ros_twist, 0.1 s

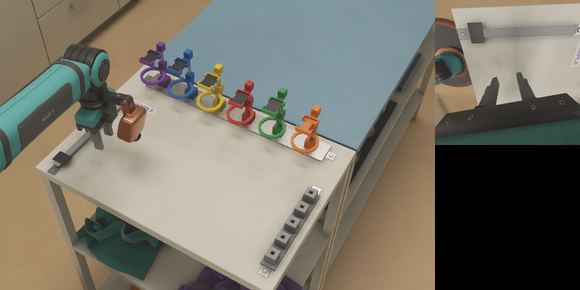R 443 246 76, 1 -1 -100, 85 53 0, 38. Camera 101 -671 1089, 40 54 -74, 80 -60 -1

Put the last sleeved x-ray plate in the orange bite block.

twist: {linear: {x: -0.198, y: 0.124, z: -0.077}, angular: {x: -0.03, y: -0.03, z: -0.29}}
gripper: {position: 0.038}
